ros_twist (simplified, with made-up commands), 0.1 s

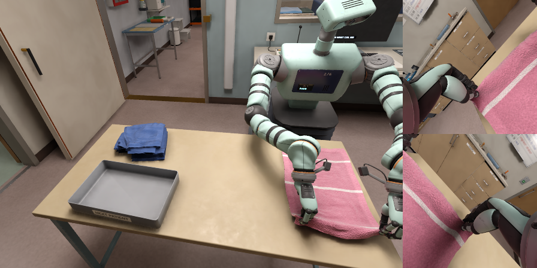R 751 -117 49, 7 1 -100, 100 7 7, 0, tips 12 31 105, 18 43 106, 3 45 106. L 761 87 54, 7 0 -100, -100 7 -7, 0, tips 13 -30 104, 18 -42 105, 3 -43 106. Base. Camera 1163 -319 653, -78 -18 -60, -19 98 -5

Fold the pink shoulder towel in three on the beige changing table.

right_twist: {linear: {x: -0.040, y: -0.006, z: 0.053}, angular: {x: -0.01, y: -0.06, z: 0.00}}
right_gripper: {position: 0.000}
right_thumb: {thumb_x: 0.000, thumb_y: 0.000, thumb_z: 0.000}
right_index: {index_x: 0.000, index_y: 0.000, index_z: 0.000}
right_middle: {middle_x: 0.000, middle_y: 0.000, middle_z: 0.000}
left_twist: {linear: {x: -0.045, y: 0.001, z: 0.059}, angular: {x: 0.00, y: -0.08, z: 0.00}}
left_gripper: {position: 0.000}
left_thumb: {thumb_x: 0.000, thumb_y: 0.000, thumb_z: 0.000}
left_index: {index_x: 0.000, index_y: 0.000, index_z: 0.000}
left_middle: {middle_x: 0.000, middle_y: 0.000, middle_z: 0.000}
cmd_vel: {linear: {x: 0.000, y: 0.000}, angular: {z: 0.00}}
